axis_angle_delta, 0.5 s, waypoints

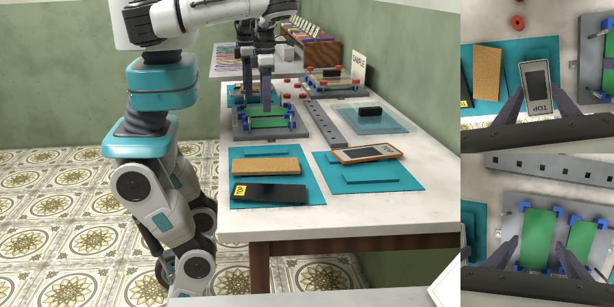R 348 71 47, 0 0 -100, 1 -100 0, 89. L 298 272 42, 0 0 -100, 7 -100 0, 64. Base. Camera 247 -1225 437, -2 92 -40, 100 0 -5

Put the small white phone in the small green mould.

right position: 4.5 -7.7 5.9; rotation: 0.10 -0.11 0.99 1.9; gripper: 9.3
left position: 1.2 -6.4 6.5; rotation: 0.00 -0.01 -1.00 44.0; gripper: 5.9
base: 0.0 0.0 0.0
